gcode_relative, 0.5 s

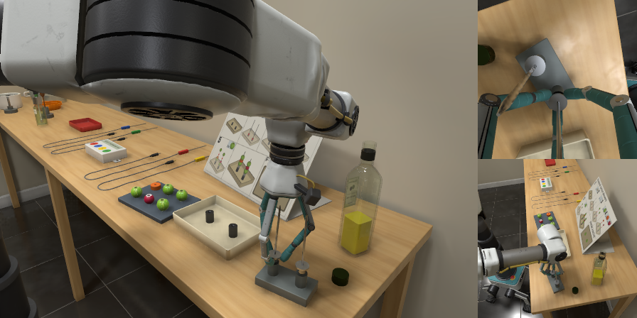R 547 -197 63, -5 2 -100, -91 41 5, 20, tips 0 -16 200, 14 8 200, -14 8 200. Camera 288 -672 474, 33 87 -36, 93 -36 0

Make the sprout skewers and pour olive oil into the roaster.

G91 G1 X0.0 Y0.0 Z0.0 A0.0 B0.0 C0.0 S0.0
M100 (thumb) 0.0 5.7 -4.0
M100 (index) -10.2 -5.6 -6.1
M100 (middle) 10.2 -5.6 -6.1
